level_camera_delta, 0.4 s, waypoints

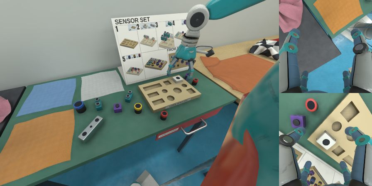R 193 283 440, -1 100 1, -93 0 -36, 106, tips 0 -60 123, 60 0 123, 0 60 123, -59 0 123. L -430 86 45, 0 100 1, 87 -1 50, 126, tips 0 73 123, 73 0 123, 0 -73 123, -73 0 123. Base. Head -42 44. Camera 1136, 0 70 72, 100 0 0

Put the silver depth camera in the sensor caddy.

R463476473500491500500t500500500i500500500m500500500r500500500 L500500500 B500500500 E501500
